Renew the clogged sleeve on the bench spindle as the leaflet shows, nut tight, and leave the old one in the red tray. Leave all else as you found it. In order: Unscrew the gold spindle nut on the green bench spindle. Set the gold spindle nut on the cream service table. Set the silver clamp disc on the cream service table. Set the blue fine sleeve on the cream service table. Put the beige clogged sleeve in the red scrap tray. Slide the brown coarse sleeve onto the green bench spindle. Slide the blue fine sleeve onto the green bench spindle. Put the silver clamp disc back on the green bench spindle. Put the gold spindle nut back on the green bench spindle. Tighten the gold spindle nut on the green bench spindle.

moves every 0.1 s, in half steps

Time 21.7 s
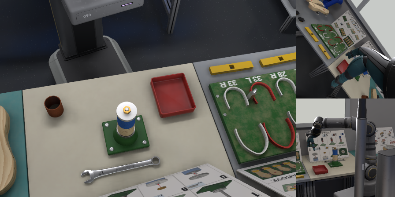C561 R551634422500600500543500410080t513490603i518589604m503590605e462593469

R500500498
Rm500499500
Ri498500500m500484499
Ri496500500m500463488
Ri496500500m501454468
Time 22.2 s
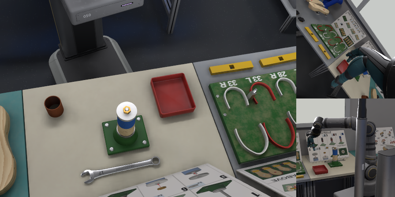C561 R551635422500600500543500410072t513490603i515589604m503561598e462593469

Ri497500500m502466463
hold
hold
Rm500499494
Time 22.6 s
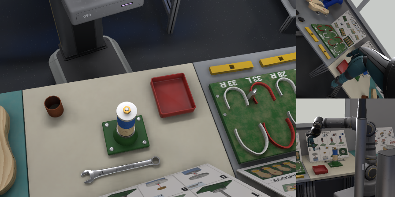C561 R551635422500600500543500410060t513489603i513589604m505536566e462593469

hold
R491502486500502500500t500506501i500495501
R480506465500508500500t500509500i500490498
R466512436500514500500t500512495i500487493
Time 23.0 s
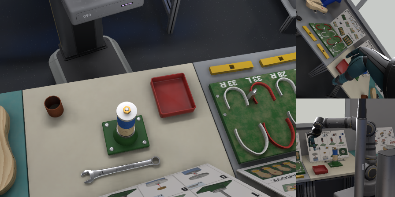C561 R549635419500600500541500409048t513497604i513580604m505536563e462593469

R454516412500520500500t500513488i500487486
R446520393500524500500t500511487i500490489
R442522384500526500500t500510491i500490494
R440522382500528500500t501510496i501490499
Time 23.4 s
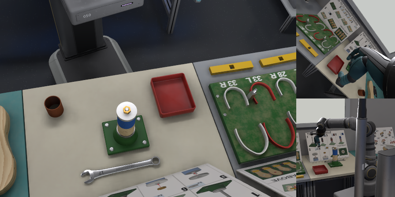C561 R540639400500600500527500404026t513512591i513565591m505536563e464593469

R439524380500528500500t501508499i501495500
R438524382500528500500t501504500i501495500
R439524380498526500500t500501500
R440522382498526500500i500498500
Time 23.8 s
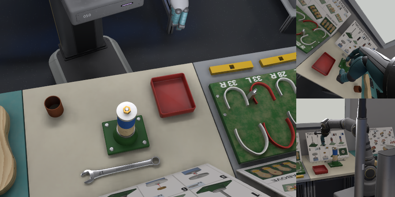C561 R529643379500600501511501401017t514517591i514558591m505536563e475594468

R439522380498526498500t500502500
R440524382498528498500t500501499i500498499
R439524380498528500500t500505498i501494498m500500498
R440524382500526500500t500501500i500499500m500500499
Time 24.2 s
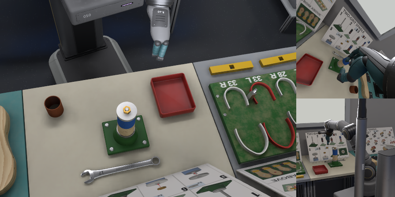C561 R519647359500600500494500400013t514520589i515555590m505536562e487600459

R439524380500526500500t500505499i500497499m500500498
R440524384500526498500t500500501i499503501m500500501
R443524387498526500500
R451520404498522500500
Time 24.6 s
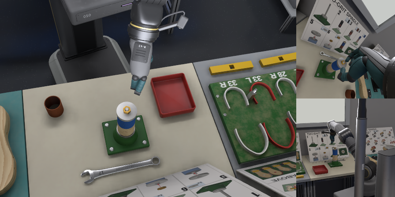C561 R508651338500600501478501402013t514521590i514557591m505536562e493610442

R463516424498518500500
R475510452
hold
hold
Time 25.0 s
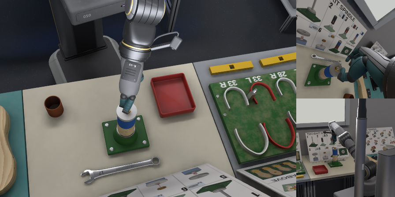C561 R504653330500600500472500404013t514521590i514558591m505536562e491618432

hold
R500502500
R495518497
R491536496
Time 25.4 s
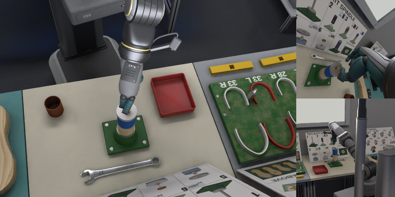C561 R504655330500600500472500404013t514521590i514558591m505536562e492618432

R489548496
R489550496
R491544498
R494536499e511504504
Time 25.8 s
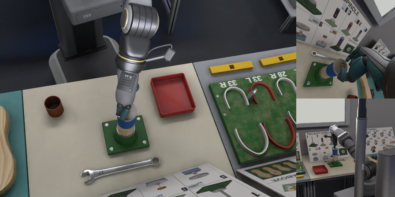C561 R502664329500600500472500404013t514521590i514558591m505536562e493618432

R486522503e506496509
R477510509e501488514
R479500519e498480521
R495498524e504480526
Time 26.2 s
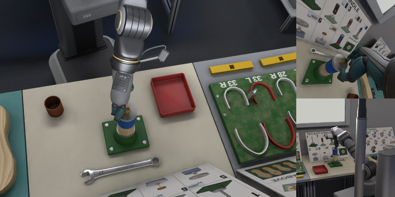C561 R499666331500600500472500404013t514521590i514558591m505536562e493617435

R514498515e507494515
R527500500e510508498
R535500490e510520488
R540500487e509524484
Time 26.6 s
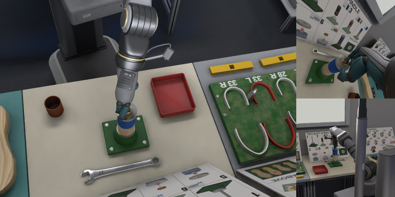C561 R503665331500600500472500404015t514521590i513562592m505536562e494617435

R527500474e500534469
R504500460i501496499e488540455
R479500468
R467502489
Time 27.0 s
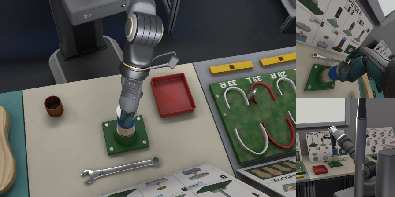C561 R504666326500600500472500404014t514521591i514558591m505536562e494623429

R462500506
R461498510i500501500
R472498524
R494500538
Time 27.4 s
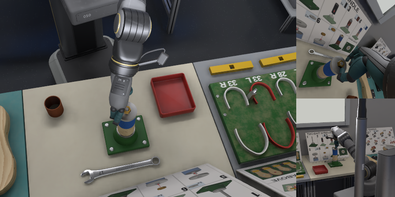C561 R499666328500600500472500404015t515520591i514558591m505536562e493619432

R519500533
R531498512
R536500494
R538500488i500498500
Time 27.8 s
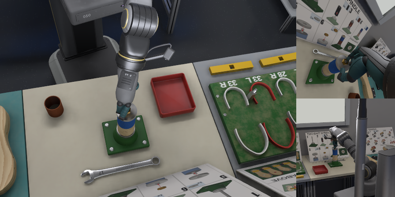C561 R503665331500600500472500404016t514521591i514562592m505536562e494617435

R525500474i501496499
R502500461i501495499
R479500468i500498500
R467502489
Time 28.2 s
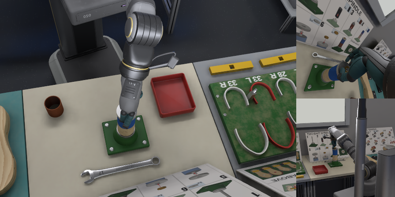C561 R504666326500600500472500404014t514521591i514557592m505536562e493623429

R464498506i500501500
R462498512
R473498526
R492500539
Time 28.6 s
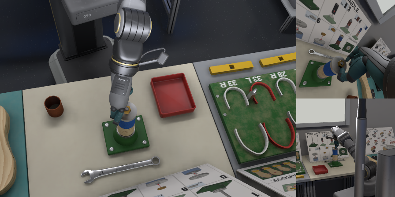C561 R499665329500600500472500404014t514520591i514558591m505536562e492618432

R519500531t499501499
R531500512
R536500494
R538500488
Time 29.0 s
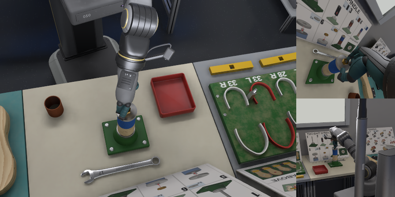C561 R502665332500600500472500404015t514521590i514561592m505536562e494617435

R527500474i500496499
R504500460i500495499
R479502468i500498500
R467502489
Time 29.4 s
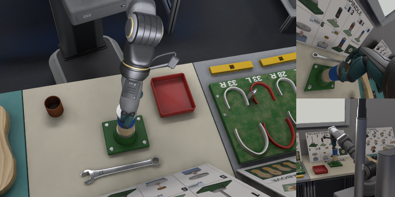C561 R504666326500600500472500404013t514521590i514558592m505536562e493623429

R462498504i500501500
R461498508
R466498503t498501500
hold
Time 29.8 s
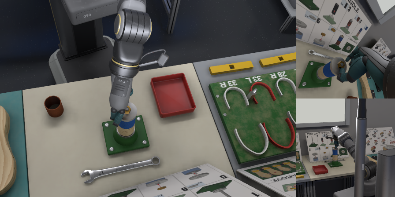C561 R498665328500600500472500404015t514520591i514558591m505536562e492619431

Rt499501500
Rt499501500
hold
R501500504t501500500
R505500522t501500500
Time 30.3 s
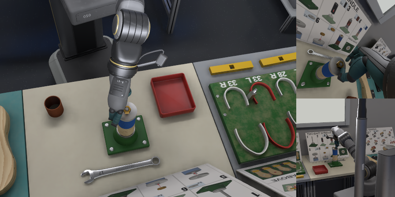C561 R498666328500600500472500404014t514521591i514558591m505536562e492619431

R511500541500498498500
R522500534
R529500512
R535500492
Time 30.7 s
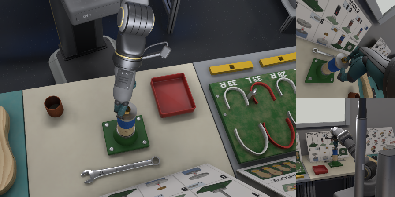C561 R501665332501600499473500404015t514521591i514561592m505536562e493615436

R538500488
R527500474i501496499
R504500460
R478500466
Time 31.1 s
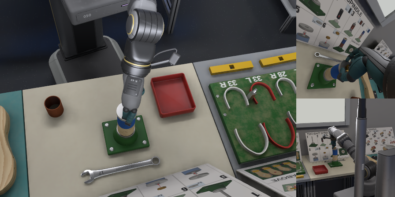C561 R505666327500600500473500404014t514521591i514558591m505536562e494621431

R467500489500500500500
R462500506i500501500
R462498512
R473500526
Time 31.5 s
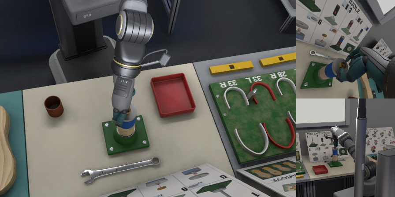C561 R499665328500600500473500404015t515519591i515558591m505536562e492619431

R494500538t497502499
R519500533
R531498512t500500499
R536500494t501500500
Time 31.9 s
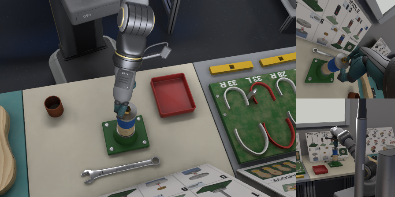C561 R501665332500600500473500404015t514521590i514561592m505536562e493615436

R538500488i500498500
R527500474
R504500460i501495499
R478500466
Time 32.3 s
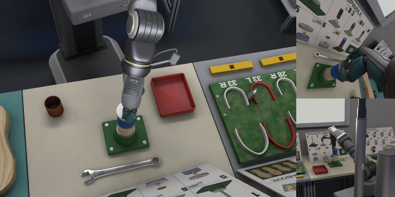C561 R505666327500600500473500404014t514521590i514558591m505536562e494621431

R466500487i500499500
R462500506i500501500
R462498512t499500500
R473498526e507472531
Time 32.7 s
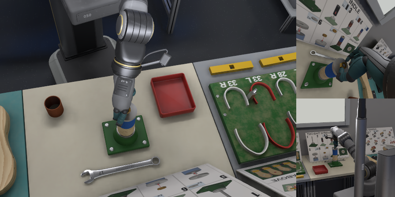C561 R500665328500600500473500404015t516519591i514558591m505536562e492619431

R494498538t497502499
R519500533
R529500512
R536500494
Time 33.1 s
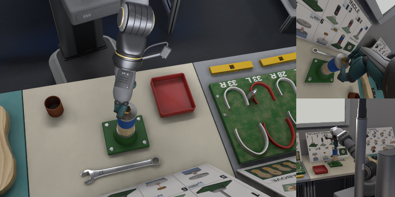C561 R501665332500600500473500404015t514521590i514561592m505536562e494616436

R538500488i500498500
R527500474t500499500
R502500461i501495499
R479500468
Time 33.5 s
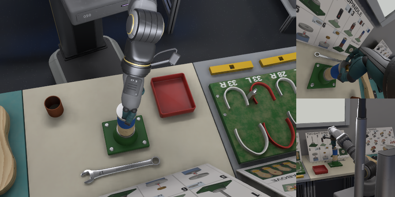C561 R506665328500600500473500404014t514520590i514558592m505536562e494621431

R466500487i500499500
R464500504i500501500
R462500512t500501500
R473498526t498502500
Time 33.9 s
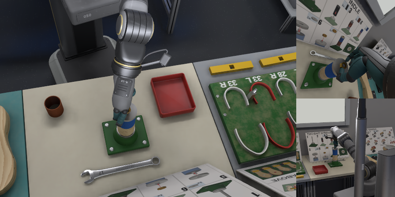C561 R500666328500600500473500404015t515519591i514558591m505536562e493620431

R494498540
R519498533
R529500512
R533500493
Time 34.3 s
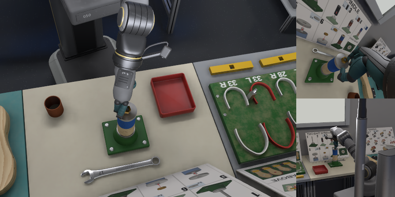C561 R501665332500600500473500404015t514521590i514561592m505536562e494616436

R538500488
R527500474i500496499
R504500460
R479500468i500498500
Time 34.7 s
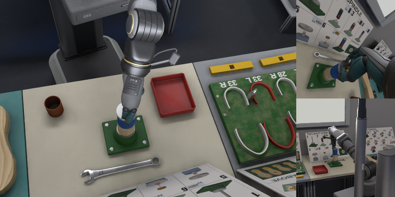C561 R505665327500600500473500404013t514521590i514558591m505536562e494621431

R469502488
R462500506
R461498508t499500500i500501500
R466498503
